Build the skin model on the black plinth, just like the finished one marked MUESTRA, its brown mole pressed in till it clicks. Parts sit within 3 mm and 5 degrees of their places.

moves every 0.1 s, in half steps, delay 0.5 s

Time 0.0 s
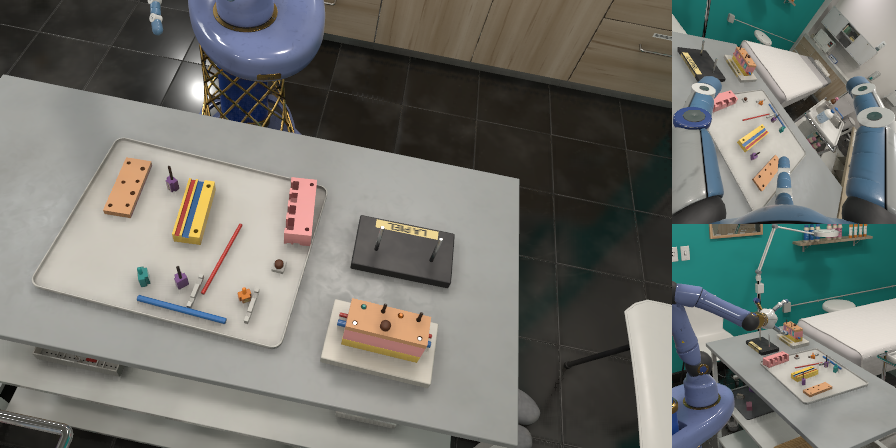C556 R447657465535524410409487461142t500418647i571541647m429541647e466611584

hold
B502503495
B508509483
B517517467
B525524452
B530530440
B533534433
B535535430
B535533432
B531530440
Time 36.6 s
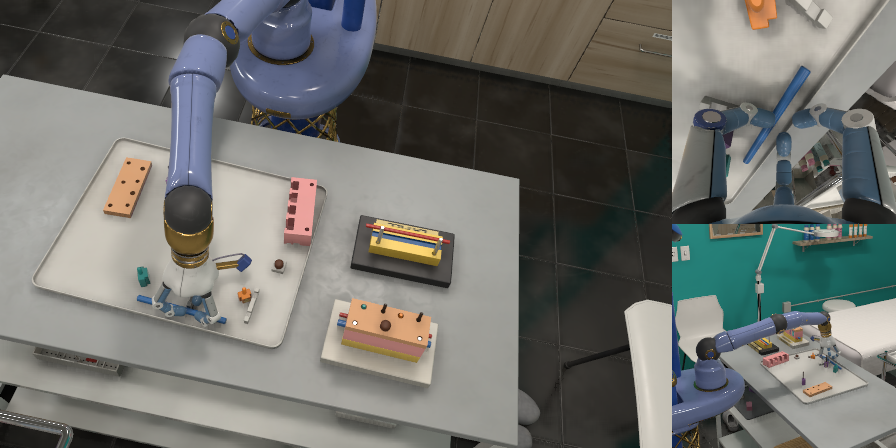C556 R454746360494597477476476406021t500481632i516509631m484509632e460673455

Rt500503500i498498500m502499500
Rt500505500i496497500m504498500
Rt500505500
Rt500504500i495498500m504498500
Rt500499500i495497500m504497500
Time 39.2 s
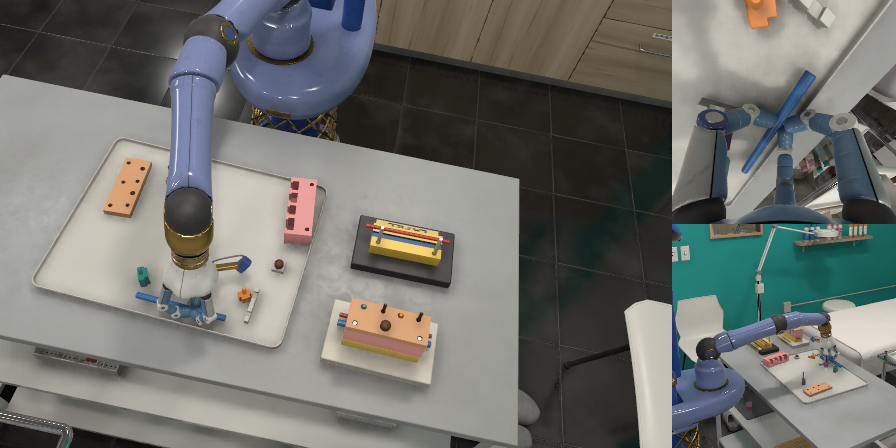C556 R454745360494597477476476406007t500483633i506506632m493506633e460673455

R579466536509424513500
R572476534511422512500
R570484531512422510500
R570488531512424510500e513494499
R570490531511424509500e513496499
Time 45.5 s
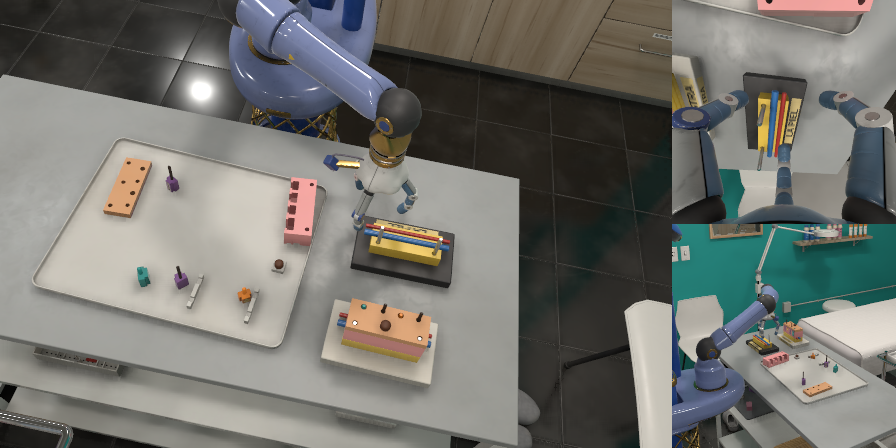C556 R535720406501600502560498580090t500447647i545526647m454527647e474651459

R454500518501548501500
R451502518500548500500
R450502519500546500500
R450506519500542500500
R451516518500536500500
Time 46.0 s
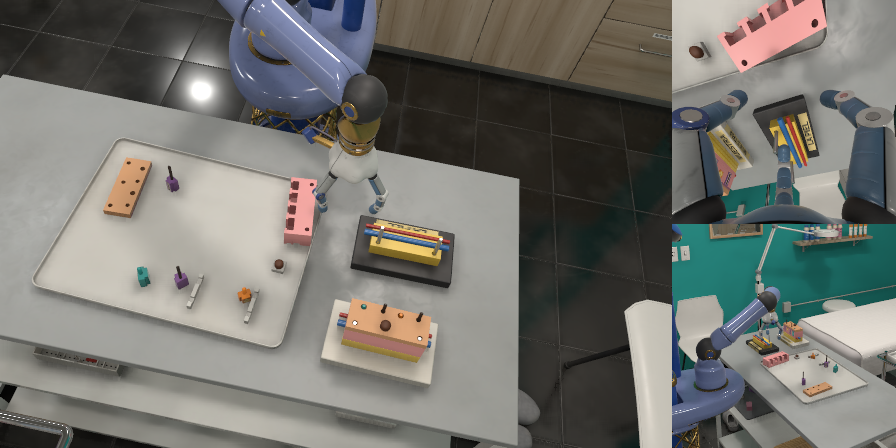C556 R523720411501600500589499546091t500446647i546527647m453527647e465643467

R464526514500526500500
R483536508500514500500e487508498
R496538501
R500532500
R500520500
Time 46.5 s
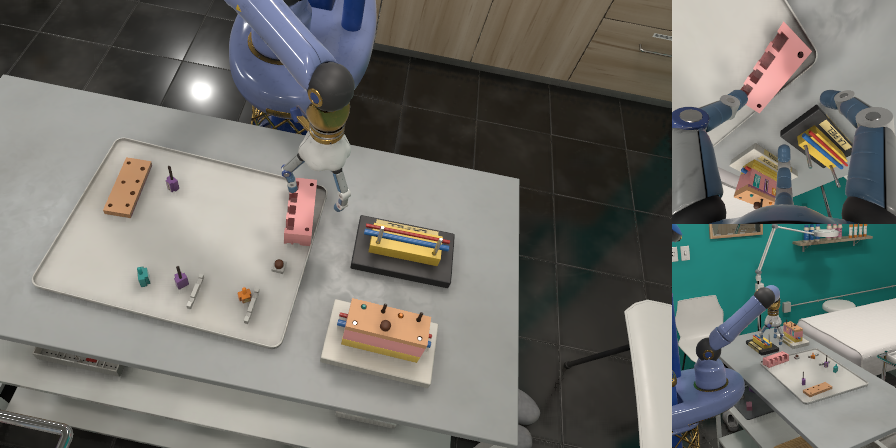C556 R510721416501600499600499505091t500446647i546527647m453527647e458636476

hold
hold
hold
R503508500t500501500i498499500m501499500
R503518500t500505500i494496500m506496500
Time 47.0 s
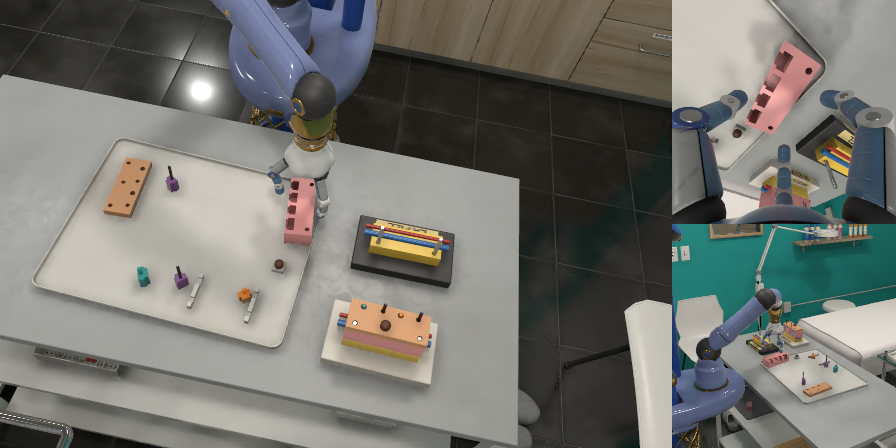C556 R505729418501600499600498492091t500446647i546527647m453527647e456637476

R501526499t500502500i498499500m501499500
R500530500t500503500i497498500m503498500
R500534500t500499500i502501500m499500500
R500536500
R500532500
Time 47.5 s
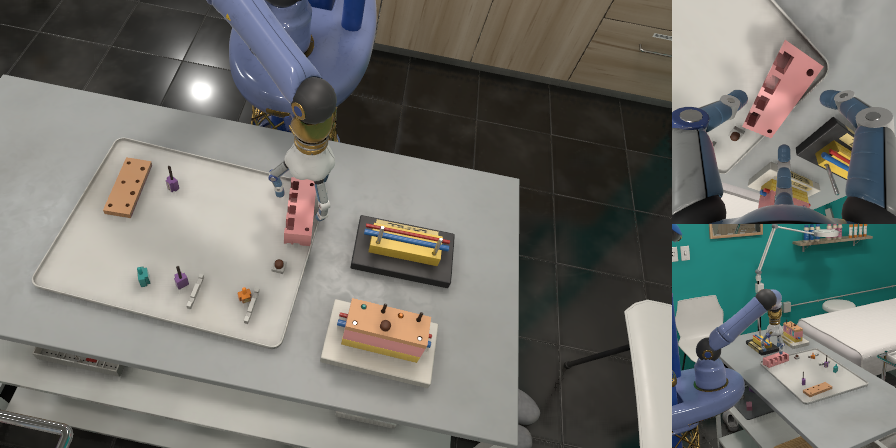C556 R505731418501600499600499493090t500447647i546526647m454527647e456637476

R500526500
R500520500
R500514500
R501506501
hold
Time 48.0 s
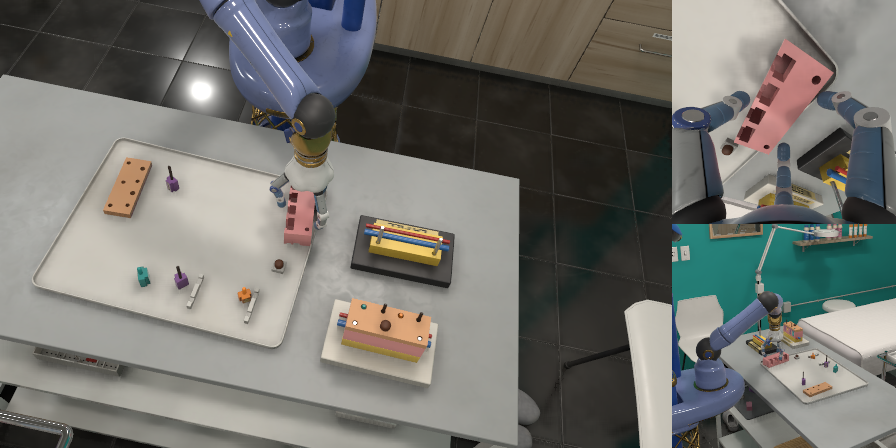C556 R505740418501600499600499493086t500449647i544525647m456525647e456641473

R500500500
Rt500503500i497499500m502499500
Rt500508499i493496498m507496498
Rt500512495i489494494m510494494
Rt500512492i490494492m511494492
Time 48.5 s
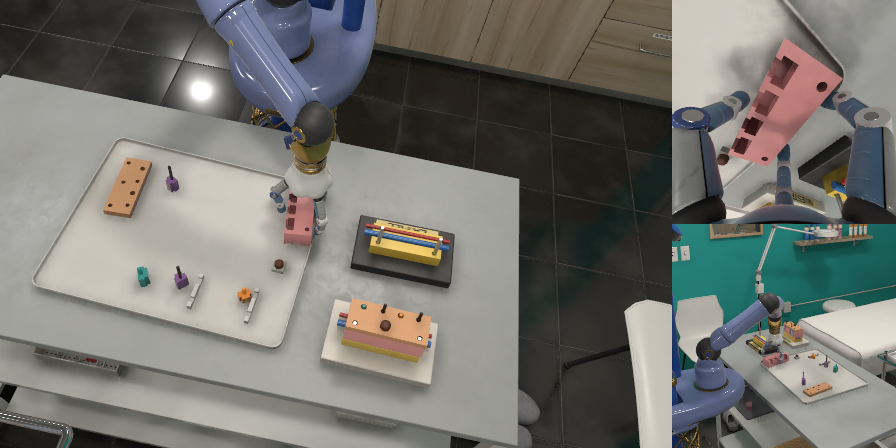C556 R506744418501600499600499493086t500449647i544525647m456525647e456643471

Rt500502499i489493488m509495490
Rt500497503i489492490m499500502
Rt500508500i498497502m502497502
Rt500514497i498497505m505496502
Rt500517495i496496503m511493497
Rt500514496i492492498
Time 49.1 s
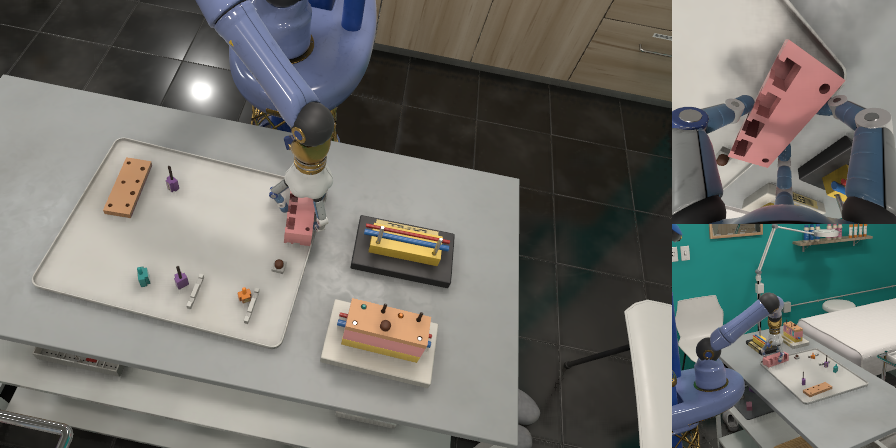C556 R505744418501600499600499493068t500456642i535522641m465521641e456643471

hold
Ri493491497m505493498
hold
hold
hold
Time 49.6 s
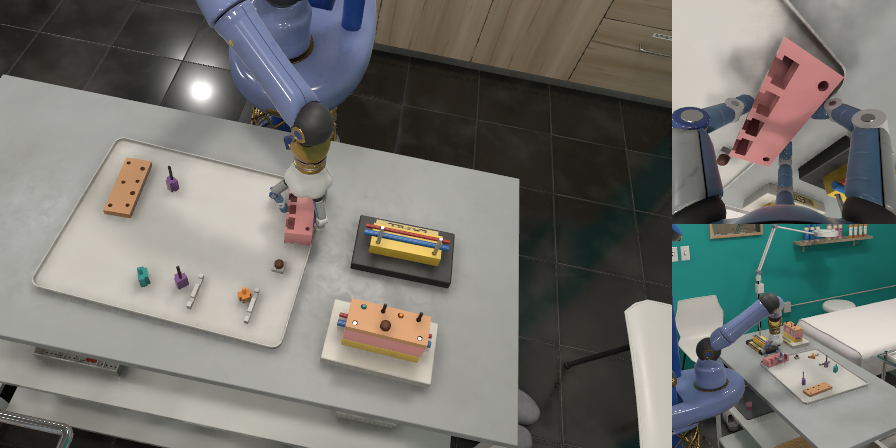C556 R505744418501600499600499493062t500455644i529520640m469521642e456643471

hold
hold
R500496500
Rm503493499
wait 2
R501482501
R501462501500502500500t500514497i496494499m506494497e497488511
R503442500500508500500
R504428496500516500500
R514418492501534501500
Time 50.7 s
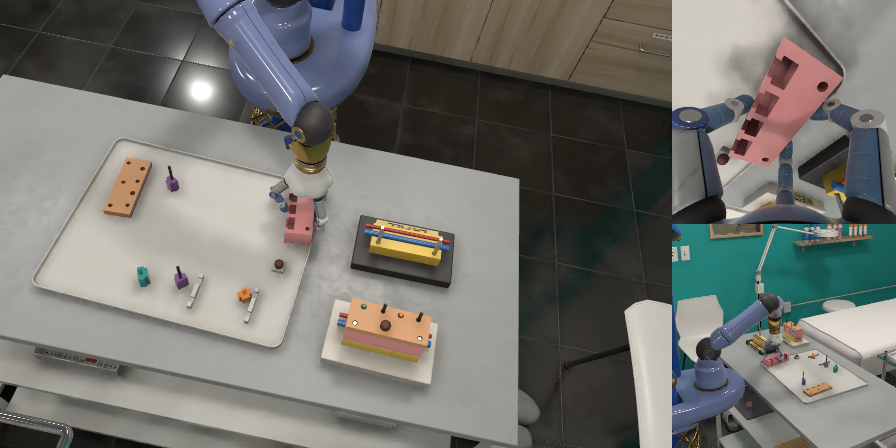C556 R505744418501600499600499493061t500455644i528520640m470520641e456643471

R527414485501552501500
R540422479501566501500
R552434474500572500500e554486494
R563450468500574500500e559500481
R572464466500574500500
